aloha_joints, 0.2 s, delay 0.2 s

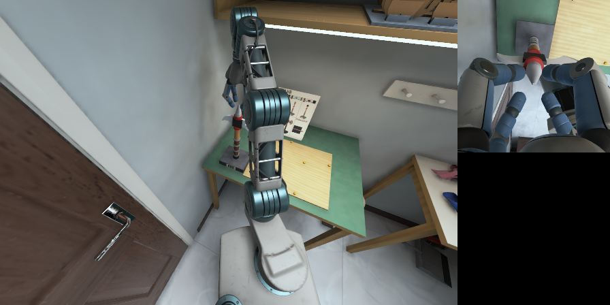R joints -17 7 21 51 -1 108 165, 601 118 412, 1 0 -100, -90 -44 0, 40, tips 0 -29 158, 29 0 157, 0 30 157, -30 0 157. Torso joints 584. Base. Camera 17 163 772, 64 0 -77, 0 -100 0
[-0.301, 0.123, 0.364, 0.884, -0.012, 1.888, 2.879, 0.25, 0.000, -0.029, 0.158, 0.029, 0.000, 0.157, 0.000, 0.030, 0.157, -0.030, 0.000, 0.157, 0.584, 0.000, 0.000, 0.000]

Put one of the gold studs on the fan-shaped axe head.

[-0.295, 0.112, 0.396, 0.797, -0.010, 1.947, 2.880, 0.25, 0.000, -0.031, 0.158, 0.032, 0.000, 0.158, 0.000, 0.031, 0.158, -0.032, 0.000, 0.158, 0.584, 0.000, 0.000, 0.000]
